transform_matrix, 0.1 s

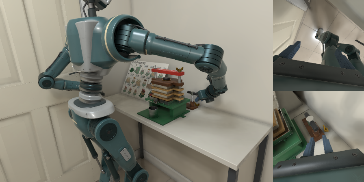R 530 -259 846, 34 72 -61, 90 -43 0, 26. L 119 270 716, -3 -11 -99, 29 -95 9, 110. Base. Camera -377 -803 1239, 59 75 -30, 77 -63 -7
right matrix: 0.263 0.904 0.338 0.530 0.549 -0.428 0.718 -0.259 0.793 -0.003 -0.609 0.846; gripper: 0.026
left matrix: 0.957 0.290 -0.030 0.119 0.285 -0.953 -0.107 0.270 -0.060 0.093 -0.994 0.716; gripper: 0.110
base: 0.000 0.000 0.000

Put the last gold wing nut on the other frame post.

right matrix: 0.265 0.863 0.430 0.559 0.455 -0.505 0.734 -0.250 0.850 0.001 -0.526 0.824
left matrix: 0.957 0.290 -0.029 0.119 0.285 -0.952 -0.108 0.270 -0.059 0.095 -0.994 0.716
